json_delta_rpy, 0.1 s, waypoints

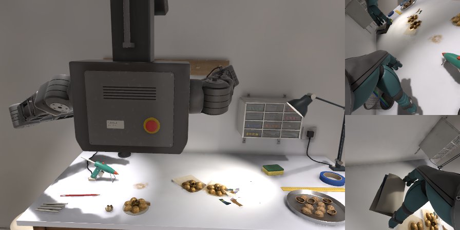R 496 -104 929, 1 0 -100, 57 -82 1, 96, tips 15 -10 124, 21 104 125, 4 100 125, -12 97 121. L 504 240 889, 1 4 -100, -4 100 4, 96, tips 15 11 123, 21 -104 125, 4 -105 125, -12 -105 122. Base. Camera -762 -145 1395, 97 4 -25, 4 -100 2

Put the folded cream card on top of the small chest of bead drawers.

{"right": {"position": {"x": 0.4, "y": -38.1, "z": 39.3}, "rotation": {"roll": -0.2, "pitch": -0.2, "yaw": 2.3}, "grip": 0.97, "thumb": {"thumb_x": 0.1, "thumb_y": 2.1, "thumb_z": 0.7}, "index": {"index_x": 0.2, "index_y": -2.4, "index_z": 0.4}, "middle": {"middle_x": 0.0, "middle_y": 0.2, "middle_z": 0.7}, "ring": {"ring_x": 0.0, "ring_y": -0.2, "ring_z": 0.0}}, "left": {"position": {"x": -0.1, "y": 0.5, "z": 0.2}, "rotation": {"roll": 0.3, "pitch": 0.0, "yaw": -0.2}, "thumb": {"thumb_x": 0.1, "thumb_y": -0.7, "thumb_z": 0.5}, "index": {"index_x": 0.4, "index_y": -0.7, "index_z": 0.1}, "middle": {"middle_x": -0.3, "middle_y": -0.5, "middle_z": -0.2}, "ring": {"ring_x": -0.1, "ring_y": -0.3, "ring_z": 0.3}}, "base": {"forward": -0.3, "left": 0.0, "turn_left": 0.0}}
